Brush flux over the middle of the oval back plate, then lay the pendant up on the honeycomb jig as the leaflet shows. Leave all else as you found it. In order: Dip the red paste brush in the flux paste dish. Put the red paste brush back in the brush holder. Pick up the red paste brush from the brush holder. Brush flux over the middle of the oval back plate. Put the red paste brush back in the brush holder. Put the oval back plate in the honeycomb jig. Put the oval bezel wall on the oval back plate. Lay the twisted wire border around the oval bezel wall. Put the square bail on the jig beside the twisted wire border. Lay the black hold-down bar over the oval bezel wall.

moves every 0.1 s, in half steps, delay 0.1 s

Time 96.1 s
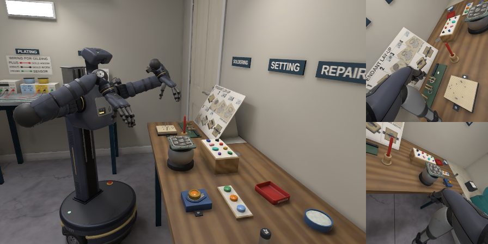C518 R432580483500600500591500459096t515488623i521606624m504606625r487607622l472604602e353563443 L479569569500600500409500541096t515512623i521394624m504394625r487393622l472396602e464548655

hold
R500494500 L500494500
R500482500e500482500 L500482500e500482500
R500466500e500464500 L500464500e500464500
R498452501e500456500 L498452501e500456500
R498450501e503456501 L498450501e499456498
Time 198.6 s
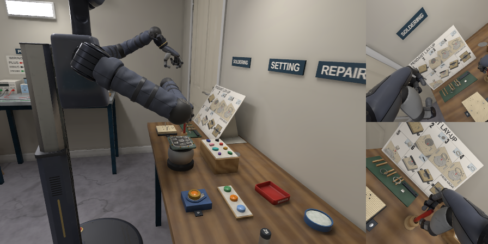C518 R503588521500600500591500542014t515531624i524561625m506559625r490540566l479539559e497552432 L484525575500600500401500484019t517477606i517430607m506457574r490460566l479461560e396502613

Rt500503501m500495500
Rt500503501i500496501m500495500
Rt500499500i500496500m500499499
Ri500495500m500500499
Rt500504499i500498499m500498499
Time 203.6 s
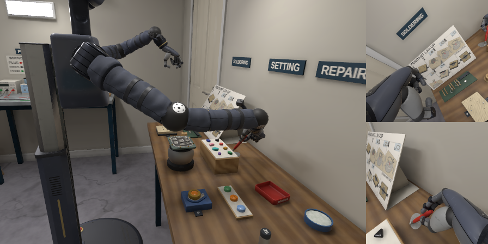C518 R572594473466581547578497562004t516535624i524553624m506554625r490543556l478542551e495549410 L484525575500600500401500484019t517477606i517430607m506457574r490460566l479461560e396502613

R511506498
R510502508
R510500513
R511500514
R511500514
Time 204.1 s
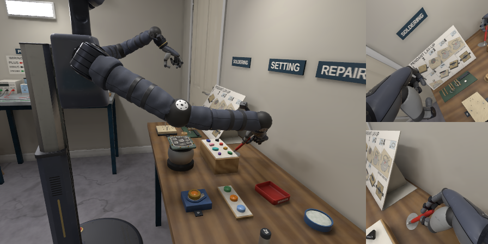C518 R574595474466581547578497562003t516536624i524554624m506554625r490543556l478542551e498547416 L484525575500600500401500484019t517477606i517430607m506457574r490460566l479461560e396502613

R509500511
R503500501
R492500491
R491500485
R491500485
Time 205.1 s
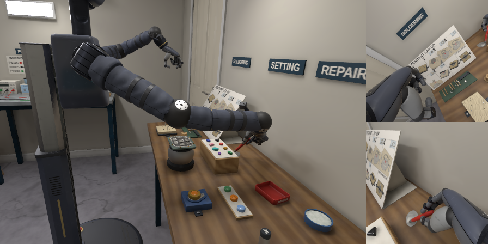C518 R574595473466581547578496562003t516535624i523554625m506554625r490543556l478542551e497547413 L484525574500600500401500484019t517477606i517430607m506457574r490460566l479461560e396502613

R511500514
R511500514
R509500511
R503500501
R495500491
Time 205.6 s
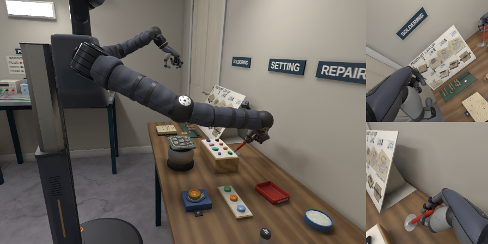C518 R576595476466581547578497562003t516535624i523554625m506554625r490543556l478542551e499545419 L484525575500600500401500484019t517477606i517430607m506457574r490460566l479461560e396502613

R489500486
R488500484
R489500486
R493500488
R499500498
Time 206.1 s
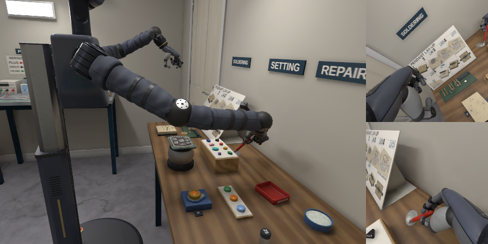C518 R573595472466582547578497562004t515535624i523553625m506554625r490543556l478542551e497548412 L484525575500600500401500484019t517477606i517430607m506457574r490460566l479461560e396502613

R507500508
R510500513
R509500515
R511500514
R509500511
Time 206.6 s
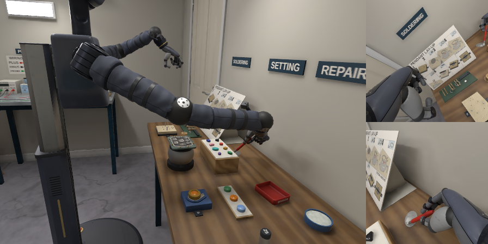C518 R576595475466581547578497562004t515535624i523553625m506554625r490543556l478542551e499546418 L484525575500600500401500484019t517477606i517430607m506457574r490460566l479461560e396502613

R503500501
R495500491
R491500485
R491500485
R489500486
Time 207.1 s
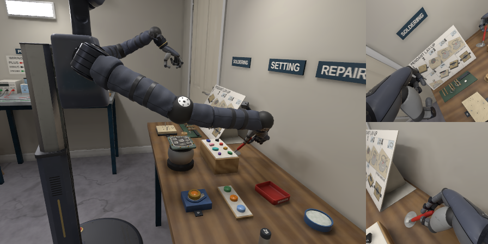C518 R575595473466582547578497562004t515535624i523553625m506554625r490543556l478542551e498547415 L484525574500600500401500484019t517477606i517430607m506457574r490460566l479461560e396502613

R491500489
R499500498
R505498509
R510498513
R511502514
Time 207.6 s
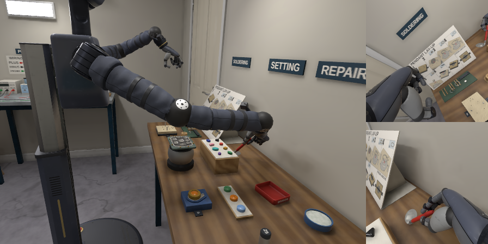C518 R575595473466581547578497562004t515535624i523553625m506554625r490543556l478542551e498547415 L484525575500600500401500484019t517477606i517430607m506457574r490460566l479461560e396502613

R511500514
R509500511
R503500501
R495500491
R491500485
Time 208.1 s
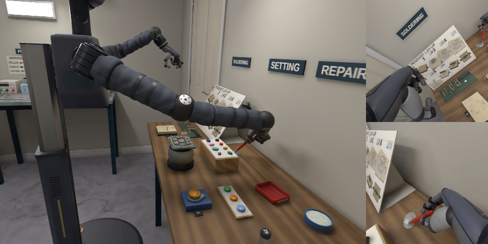C518 R576595474466581547578497562004t515535624i523553625m506554625r490543556l478542551e499546418 L484525575500600500401500484019t517477606i517430607m506457574r490460566l479461560e396502613

R489500486
R491500485
R490500487
hold
hold
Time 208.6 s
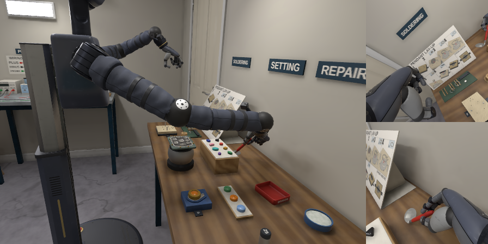C518 R574595471466582547578497562004t515535624i523553625m506554625r490543556l478542551e497548412 L484525575500600500401500484019t517477606i517430607m506457574r490460566l479461560e396502613

hold
R500500500
Re496512509
Re494520517
Re493520520
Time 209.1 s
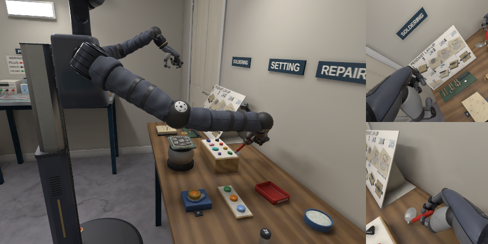C518 R574595471466581547578496562004t515535624i523553625m506554625r490543556l478542551e496550414 L484525575500600500401500484019t517477606i517430607m506457574r490460566l479461560e396502613

R500500500e494518522
Re494518525
Re495516526
Re495512526
Re496510528
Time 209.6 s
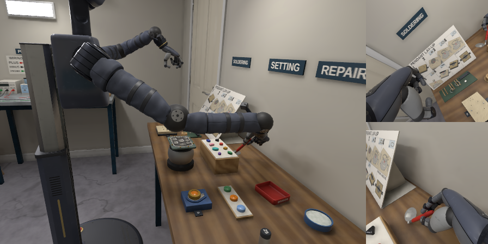C518 R574595471466581547578496562004t515535624i523553625m506554625r490543556l478542551e495555421 L484525575500600500401500484019t517477606i517430607m506457574r490460566l479461560e396502613

Re497510530
Re497508530
Re498504532
Re500500531
Re500500531
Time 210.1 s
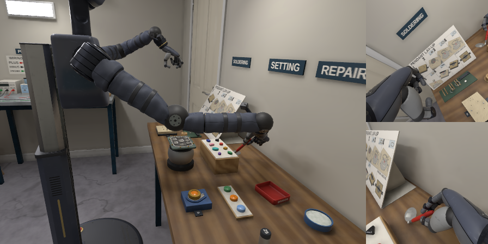C518 R574595471466581548578496562004t515535624i523553625m506554625r490543556l478542551e494556430 L484525575500600500401500484019t517477606i517430607m506457574r490460566l479461560e396502613

Re501498532
Re501494532
Re502492531
Re502490531
Re504486530
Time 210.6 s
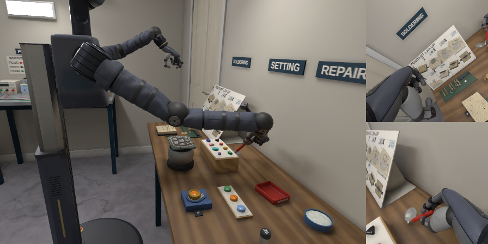C518 R574595471466581548578496562004t515535624i523553625m506554625r490543556l478542551e495555438 L484525575500600500401500484019t517477606i517430607m506457574r490460566l479461560e396502613

Re505484527
Re504484526
Re505482525
R500496500e504482523
R500488504e502486520
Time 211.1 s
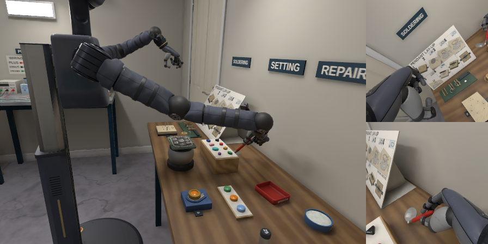C518 R574594471466581548578496562004t515535624i523553625m506554625r490543556l478542551e496550445 L484525575500600500401500484019t517477606i517430607m506457574r490460566l479461560e396502613

R499482514
R500486528
R501496537
R503504533
R506508522
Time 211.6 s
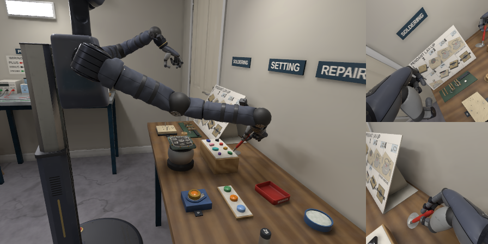C518 R574593479466581547578497562004t515535624i523553625m506554625r490543556l478542551e496549449 L484525575500600500401500484019t517477606i517430607m506457574r490460566l479461560e396502613

R509512504
R511512491
R513506495
R512502504
R511500510
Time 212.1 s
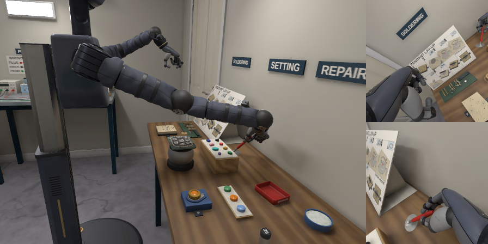C518 R577595479466581547578497562004t515535624i523553625m506554625r490543556l478542551e499545444 L484525574500600500401500484019t517477606i517430607m506457574r490460566l479461560e396502613

R512500512
R513500511
R510500506
R501500497
R492500491
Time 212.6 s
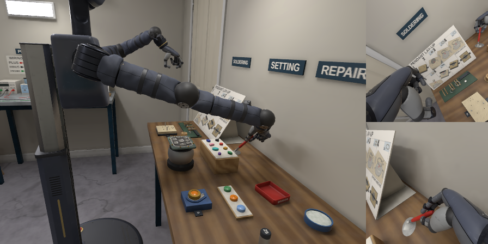C518 R579595480466581547578497562004t515535624i523553625m506554625r490543556l478542551e502539438 L484525574500600500401500484019t517477606i517430607m506457574r490460566l479461560e396502613

R486500492
R489500493
R499500498
R510500506
R517500509
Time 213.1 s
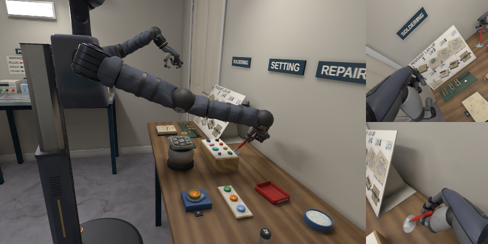C518 R578595480466581547578497562004t515535624i523553625m506554625r490543556l478542551e501542441 L484525575500600500401500484019t517477606i517430607m506457574r490460566l479461560e396502613

R510500506e521446446
R502498499e497500499
R493500492e479544547
R485502490e477548551
R488502491
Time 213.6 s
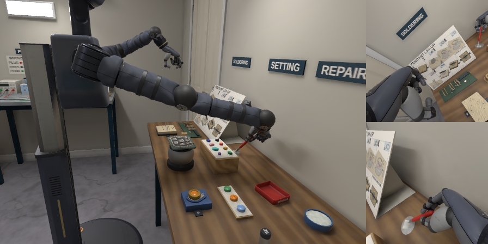C518 R578595479467581547579496562004t515535624i523553625m506554625r490543556l478542551e500543442 L484525575500600500401500484019t517477606i517430607m506457574r490460566l479461560e396502613

R499500498
R509500504t498509497i500498499m499490495
R513500506
R509498507500502500500e522454447
R503498501e502496496
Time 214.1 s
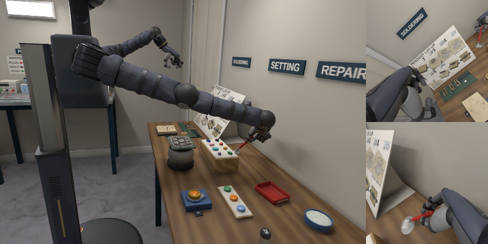C518 R580595480466581547579497562003t515535624i524553625m505553625r490543556l478542551e503536434 L484525574500600500401500484019t517477606i517430607m506457574r490460566l479461560e396502613

R494498494e484542547
R486502492e479548554
R484500489
R486500488
R488500488500498500500
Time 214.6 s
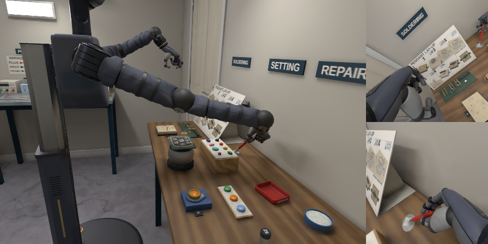C518 R577595477467582548579496561003t515535624i524553625m505553625r490543556l478542551e498545445 L484525575500600500401500484019t517477606i517430607m506457574r490460566l479461560e396502613

R499500498
R510500508
R513500511
R514500508
R511500507
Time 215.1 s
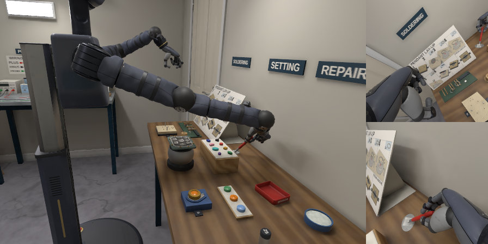C518 R579595479466581547578497562003t515535624i524553625m505553625r490543556l478542551e501541440 L484525575500600500401500484019t517477606i517430607m506457574r490460566l479461560e396502613

R508498505e518460452
Re512472465
hold
R501500502
hold
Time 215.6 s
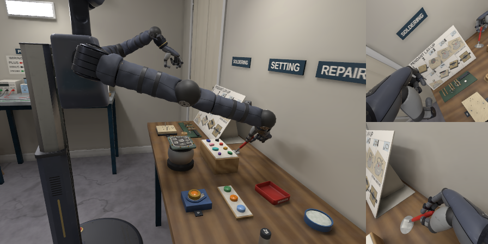C518 R580595479466581547578496562003t515535624i524553625m505553625r490543556l478542551e504535433 L484525575500600500401500484019t517477606i517430607m506457574r490460566l479461560e396502613

R502500499500502500500e496508509
R501502495500506500500e485540546
R493502492500508500500e467566578
R482502492500510500500e463566575
R478500490500510500500e465552554
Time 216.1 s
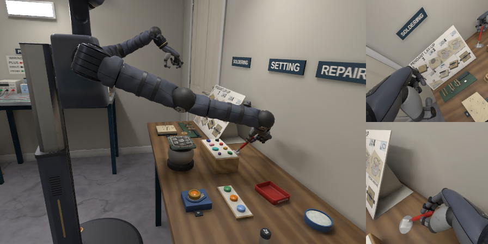C518 R578595478470581550583496556003t515535624i524553625m505553625r490543556l478542551e498546446 L484525575500600500401500484019t517477606i517430607m506457574r490460566l479461560e396502613

R482498490500510500500e469540535
R485500486500512500500e476530530
R493502492501508502500e484514516
R505502504
R512500509
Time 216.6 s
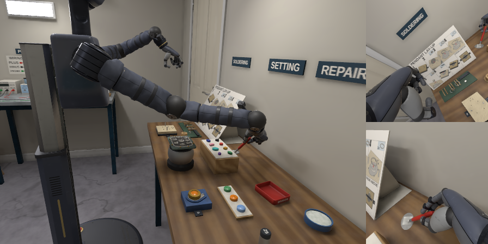C518 R576595476473581552586496550003t515535624i524553625m505553625r490543556l478542551e493553452 L484525575500600500401500484019t517477606i517430607m506457574r490460566l479461560e396502613

R514498508
R514500508
R516500507
hold
R495500496
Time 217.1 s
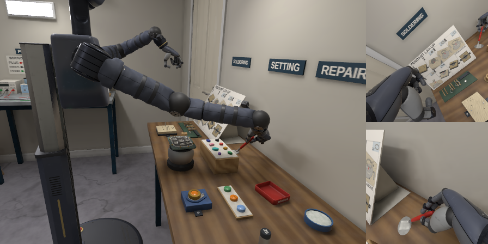C518 R580595478473581552586497551003t515535624i524553625m505553625r490543556l478542551e496549449 L484525575500600500401500484019t517477606i517430607m506457574r490460566l479461560e396502613

R486500492
R483500491
R485500490
R487500489
R493500497
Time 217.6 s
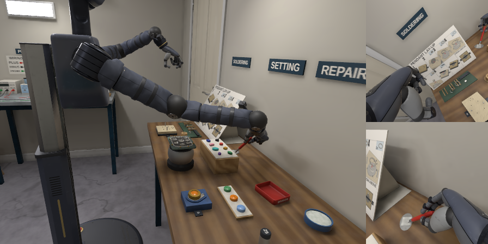C518 R576595476473581552586496550003t515535624i524553625m505553625r490543556l478542551e493553452 L484525575500600500401500484019t517477606i517430607m506457574r490460566l479461560e396502613

R505500504
R514500508
R516500507
R516500507
R516500507
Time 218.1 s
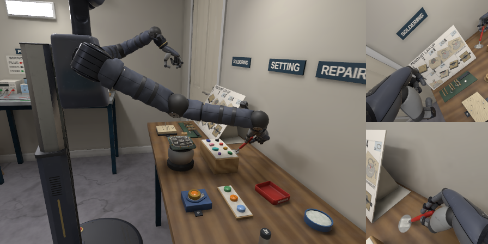C518 R579595477473581552586497551003t515535624i524553625m505553625r490543556l478542551e495550449 L484525575500600500401500484019t517477606i517430607m506457574r490460566l479461560e396502613

hold
R495500496
R486500492
R483500491
R485500490
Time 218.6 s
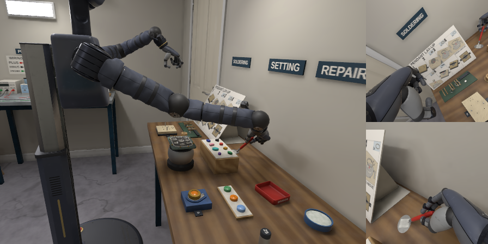C518 R577595476473581552586496550003t515535624i524553625m505553625r490543556l478542551e494551450 L484525575500600500401500484019t517477606i517430607m506457574r490460566l479461560e396502613

R485500490
hold
R507500503
R514500508
R515500510
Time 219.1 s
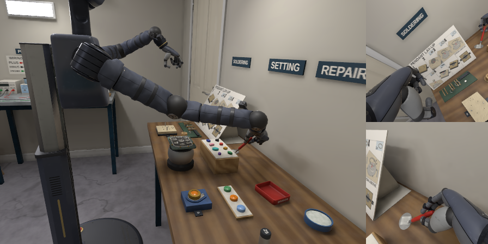C518 R578595476473581552586497551003t515535624i524553625m505553625r490543556l478542551e494551450 L484525575500600500401500484019t517477606i517430607m506457574r490460566l479461560e396502613

R517500509
R517500509
R508500502
R494500494
R486500492
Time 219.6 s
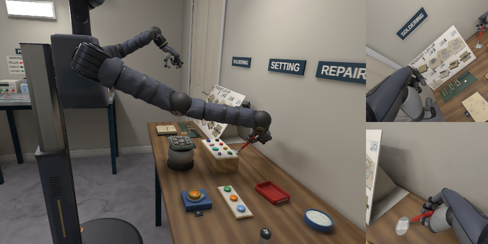C518 R580595477473581552586497551003t515535624i524553625m505553625r490543556l478542551e496549448 L484525575500600500401500484019t517477606i517430607m506457574r490460566l479461560e396502613

R483500491
R485498490
R485500490
R494500494
R507500503
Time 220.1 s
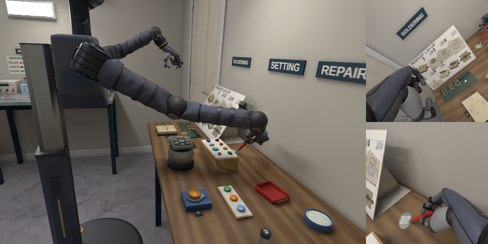C518 R577595475473581552586496550003t515535624i524553625m505553625r490543556l478542551e493553451 L484525575500600500401500484019t517477606i517430607m506457574r490460566l479461560e396502613

R513500506
R514500508
R514500508
R512500509
R507498503
